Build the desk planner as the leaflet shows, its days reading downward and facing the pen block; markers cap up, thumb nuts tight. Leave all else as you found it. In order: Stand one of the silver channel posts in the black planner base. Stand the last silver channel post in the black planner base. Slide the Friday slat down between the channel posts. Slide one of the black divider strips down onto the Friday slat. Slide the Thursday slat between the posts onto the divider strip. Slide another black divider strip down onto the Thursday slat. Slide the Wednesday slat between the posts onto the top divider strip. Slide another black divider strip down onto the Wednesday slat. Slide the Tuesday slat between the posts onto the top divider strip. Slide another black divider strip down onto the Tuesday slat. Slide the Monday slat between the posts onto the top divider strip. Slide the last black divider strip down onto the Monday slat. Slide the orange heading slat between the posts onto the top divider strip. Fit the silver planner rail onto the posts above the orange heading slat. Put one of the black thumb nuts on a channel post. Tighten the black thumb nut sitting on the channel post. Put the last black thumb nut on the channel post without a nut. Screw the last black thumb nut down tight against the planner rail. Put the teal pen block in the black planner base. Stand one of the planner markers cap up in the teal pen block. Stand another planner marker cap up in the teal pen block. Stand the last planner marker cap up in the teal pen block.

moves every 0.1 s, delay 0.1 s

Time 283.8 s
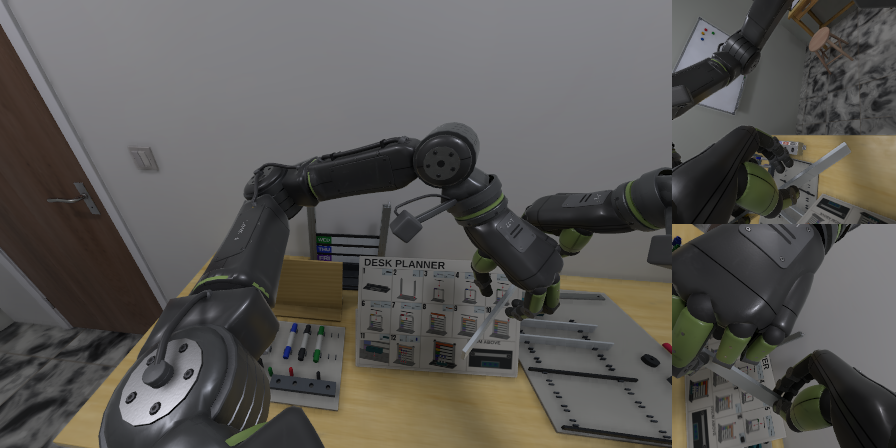C531 R583563328522595522438496579000t515541624i524553625m506554625r490543556l478542551e600550233 L559566310527594521440500580022t515472625i524435625m507435625r490460566l479461560e471546352 E553531

hold
hold
hold
L505498502499499500500
L510498506
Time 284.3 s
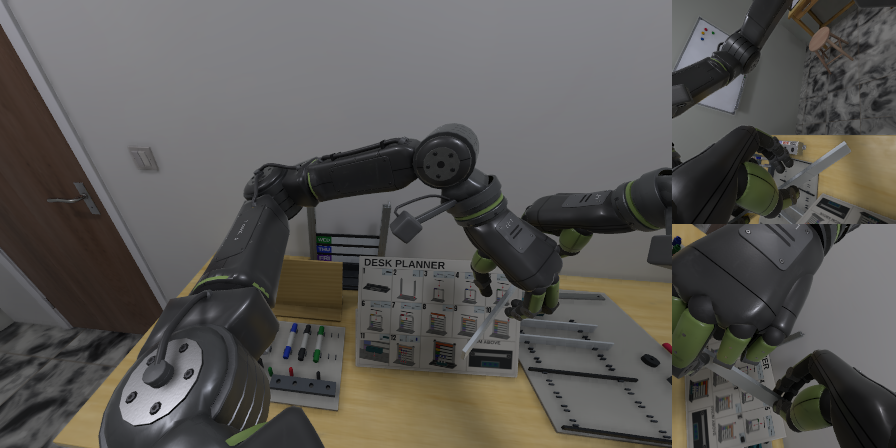C531 R583563328522595522439496579000t515540624i524553625m506554625r490543556l478542551e600550233 L559566310527594521439500580022t515472625i524435625m507435625r490460566l479461560e471546352 E553531

L512503507499499500500
L510508505
L507510504
L504510502
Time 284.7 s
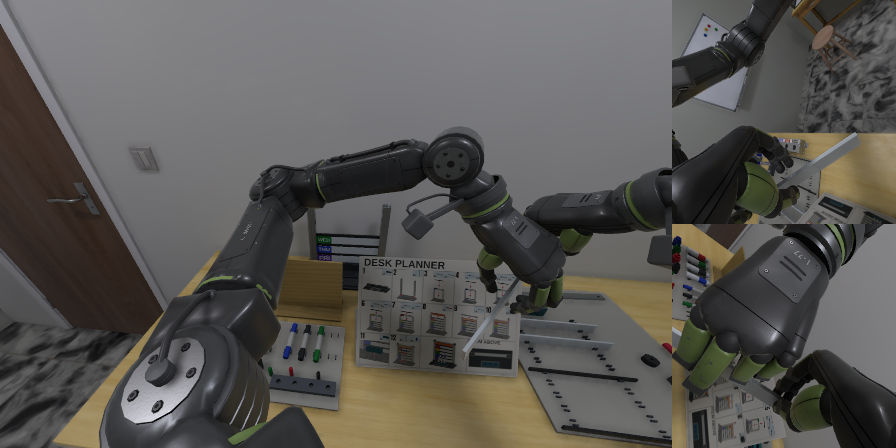C531 R583563328522595522439496579000t515540624i524553625m506554625r490543556l478542551e600550233 L563568313527594520438501579022t515472625i524435625m507435625r490460566l479461560e473547352 E553531

L502506500
hold
hold
Lt500494500i500504500m500505500
hold
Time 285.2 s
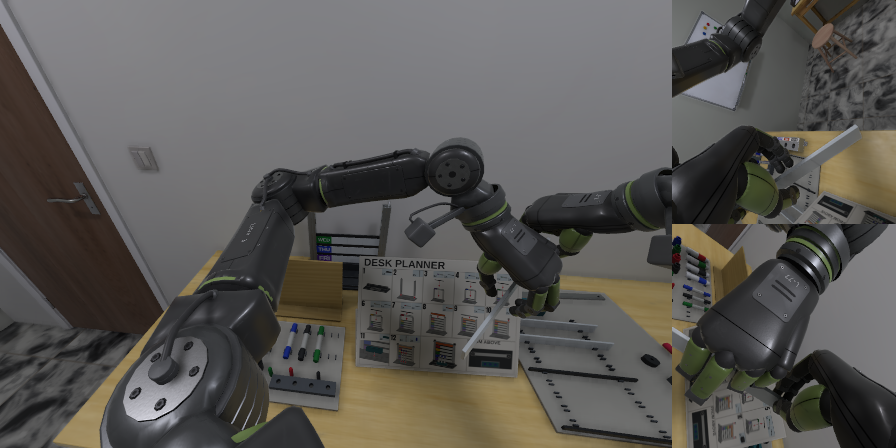C531 R583563328522595522438496579000t515540624i524553625m506554625r490543556l478542551e600550233 L565571314527594520438501579022t515472625i524435625m507435625r490460566l479461560e474549352 E553531

Lt500494500i500504500m500505500
Lt500494500i500505500m500505500
Lt500494500m500505500
Lt500494500i500505500m500506500
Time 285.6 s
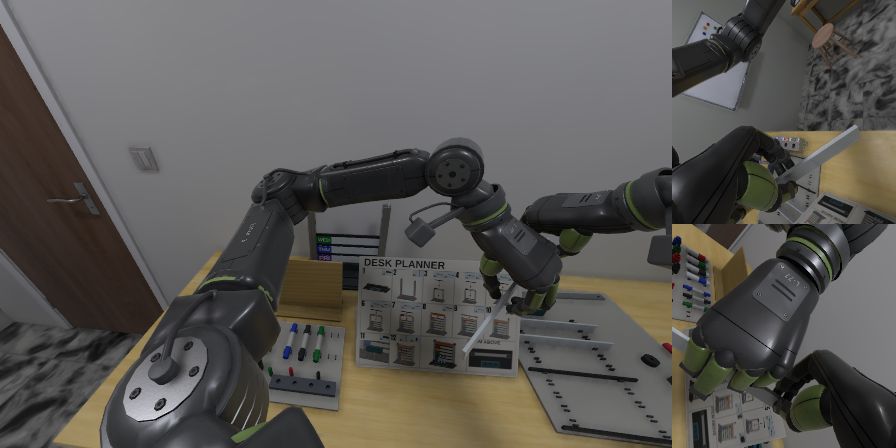C531 R583563328522595522439496579000t515540624i524553625m506554625r490543556l478542551e600550233 L565571314527594520438501579009t515465625i524440625m507441626r490460566l479461560e474549352 E553531

Lt500494500i500505500m500506500
Lt500499499i500505500m500501499
Lt500496499i500501500m499503499
Ri492471482 Lt501488496i499503498m499505497r500500499l500500499
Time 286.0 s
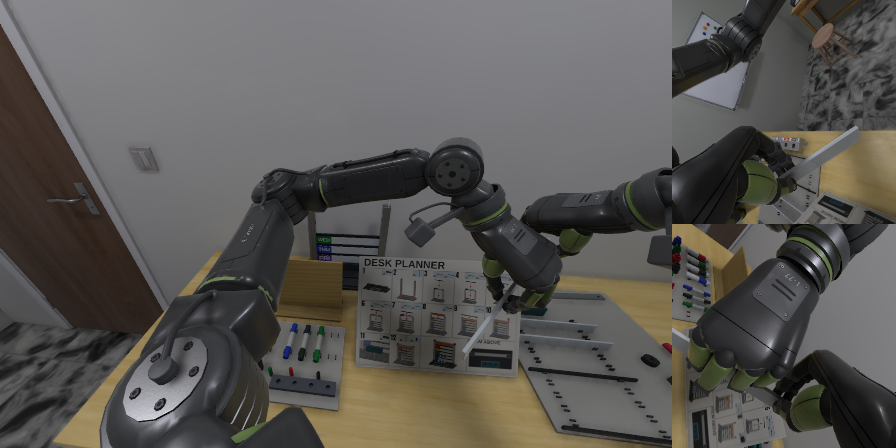C531 R583563328522595522438496579000t515540624i524553625m506554625r490543556l478542551e600550233 L565571314527594520438501579002t515462626i524445626m507445626r490460566l479461560e474549352 E553531

Lt502481493i498506497m499508496r500500497l500500497
Lt502478491i498509496m499510495l501500497
Lr500500497
Lt502480492m499511495r500500497l501499497
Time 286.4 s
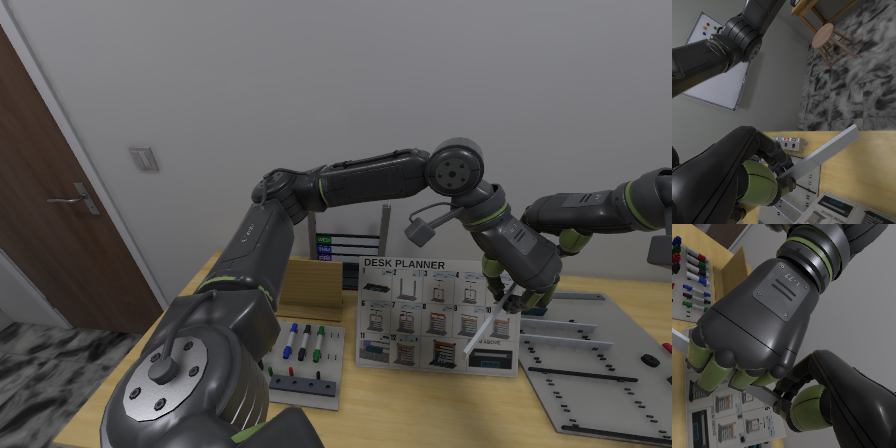C531 R583563328522595522438496579000t515540624i524553625m506554625r490543556l478542551e600550233 L565571314527594520438501579000t515460625i524445625m506445626r490460563l479461557e474549352 E553531

hold
Lr500500497l500500498
Lr500500497l500500498
Rt504537480i494477488m499479487 Lt502475489i497511495m499513493l500500498
Rt501513495i498492497m500492496 Lt505459476i495519490m498521487r499499498l500499498
Rt500499500i500501500m500501500 Lt509449463i494526486m498527482
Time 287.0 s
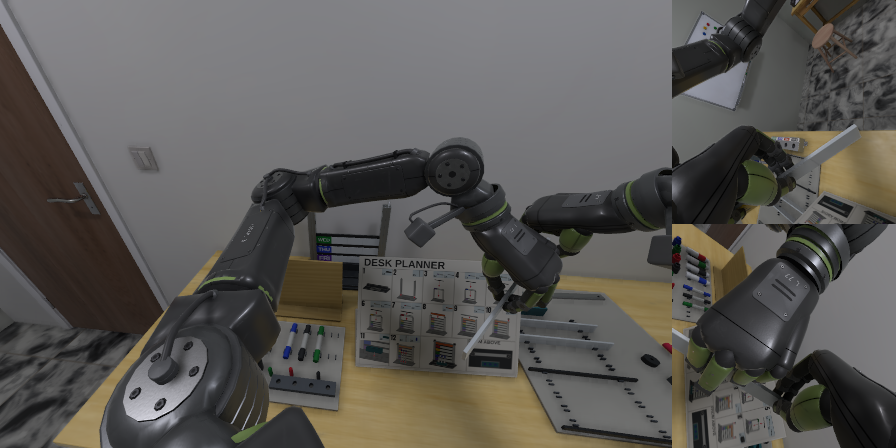C531 R583563328522595522438496579000t515540624i524553625m506554625r490543556l478542551e600550233 L565571314527594520438501579000t515460625i524445625m506445626r491460559l479460553e474549352 E553531

Rt500497500i500503500m500503500 Lt509449462l500499499
Rt500496499i500505500m500505500 Lr500499499l500499499
Rt500494500i500507500m500507500r500498504l500499501 Li494526485m497527482
Rt500496500i500505500r500499504l500498505 Lr500499499
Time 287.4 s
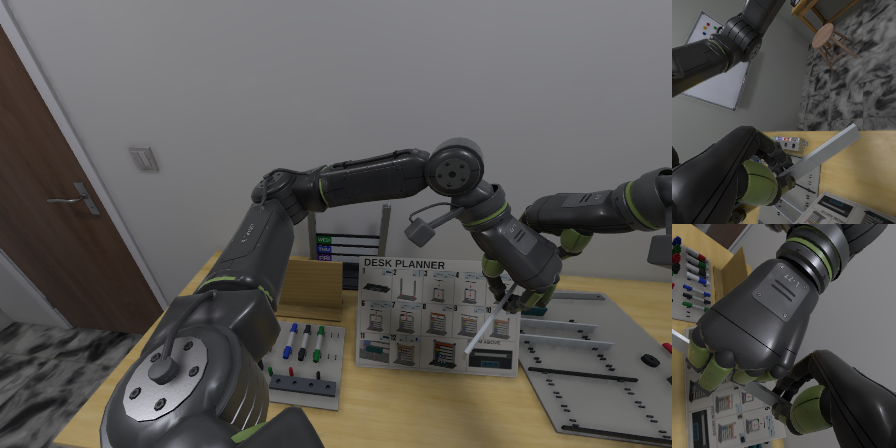C531 R583563328522595522439496579005t514536624i524556626m506557625r490543556l478542551e600550233 L565571314527594520438501579000t515459624i524446625m506446625r490459557l478459552e474549352 E553531

Rt500499500i500501500m500501500r500498507l500499504
Rl500499503
Rr500500503l500500502
Rr500500502
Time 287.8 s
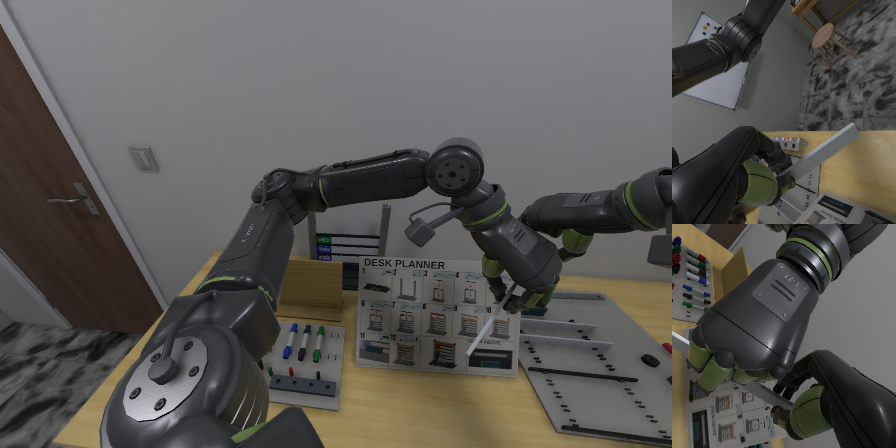C531 R583563328522595522439496579012t515533624i524560626m506561625r490540563l478540555e600550233 L565571314527594520438501579000t515459624i523445625m507446626r490458556l478458551e474549352 E553531

Rr500500502l501500502
R500498498t500500501
R502491499r500500501l500500502
R505482499r500500501
R511477495l500500501
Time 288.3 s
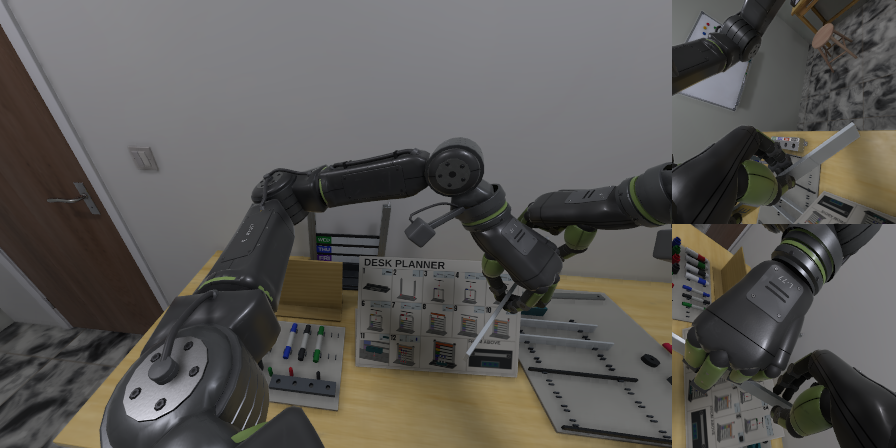C531 R584561328522595522438496579012t514533625i524560626m506560625r490541565l478540558e600549234 L565571314527594520438501579000t515459624i523445625m507446626r490458556l478458551e474549352 E553531

R518476489500501500500
R529481479500505501500 L500499498
R537487472500510503500e515494477 L500499499500499500500
R539493472499519505500 L498500504500496500500
